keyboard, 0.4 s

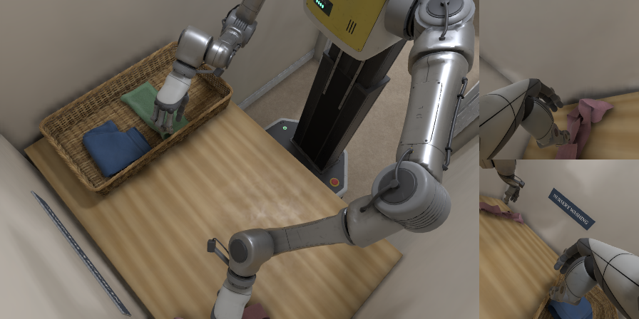R -141 887 570, -11 98 -18, -50 -21 -84, 35, tips 14 25 134, 25 76 136, 6 76 135, -12 76 132. L 7 966 58, -5 98 -17, 30 18 94, 48, tips 13 -19 134, 25 -83 135, 7 -83 135, -12 -84 131. Base. Camera 1089, 5 89 46, 100 -6 0

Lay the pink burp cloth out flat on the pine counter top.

R> d1 r3 s3 x1 L> a1 r1 s4 i1 x5 thumb 1 -3 0 index 0 3 0 middle 0 3 0 ring 0 4 0
